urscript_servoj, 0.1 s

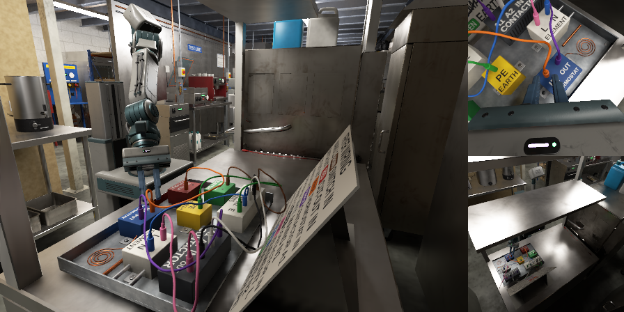R joints 27 18 -22 115 36 14 -35, 455 -407 94, 43 -41 -80, -70 -71 0, 21. Torso joints 438. Base. Camera 865 -839 356, -39 88 -28, 91 41 1
servoj([0.4758, 0.3217, -0.3926, 2.0024, 0.6351, 0.2444, -0.6050])
rq_move(207)
set_torso([0.438])
set_base([0.000, 0.000, 0.0000])

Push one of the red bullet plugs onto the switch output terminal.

servoj([0.3606, 0.2148, -0.5189, 2.0322, 0.5343, 0.3282, -0.4613])
set_base([0.000, 0.000, -0.0003])
